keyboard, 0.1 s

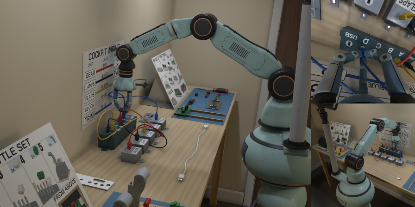R -100 528 1648, 1 100 -1, -42 0 -91, 7, tips 0 -12 147, 10 6 146, -10 6 146. Base. Camera 636, 2 29 96, 100 -7 0

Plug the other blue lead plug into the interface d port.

> x7 thumb 0 7 -4 index -8 -5 -5 middle 9 -5 -5
